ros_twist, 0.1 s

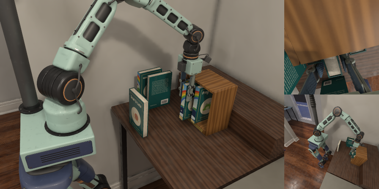R 558 103 158, 0 -1 -100, 11 -99 1, 38. Base. Camera 5 -720 752, 32 79 -53, 93 -37 2

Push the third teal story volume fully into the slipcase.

twist: {linear: {x: -0.072, y: -0.012, z: -0.051}, angular: {x: 0.07, y: -0.35, z: 0.00}}
gripper: {position: 0.038}
cmd_vel: {linear: {x: 0.000, y: 0.000}, angular: {z: 0.00}}
